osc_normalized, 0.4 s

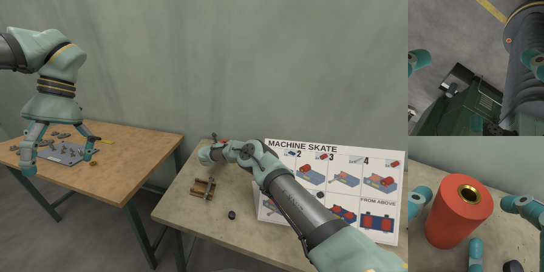R 791 -234 53, 71 -63 -31, -67 -75 0, 76, tips 0 -61 147, 34 20 147, -34 19 147. L 416 317 311, -36 23 -91, 58 -70 -41, 109, tips 0 63 147, 54 -31 147, -54 -31 147. Base. Camera 117 -10 515, 87 -11 -48, -12 -99 0

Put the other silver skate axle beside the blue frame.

[-0.005, -0.003, -0.019, 0.000, 0.000, 0.000, 0.08, 0.000, 0.000, 0.000, -0.037, -0.019, 0.000, 0.036, -0.014, 0.000, 0.000, 0.000, 0.000, 0.000, 0.000, 0.000, -0.55, 0.000, 0.000, 0.000, 0.000, 0.000, 0.000, 0.000, 0.000, 0.000, 0.000, 0.000, 0.000]
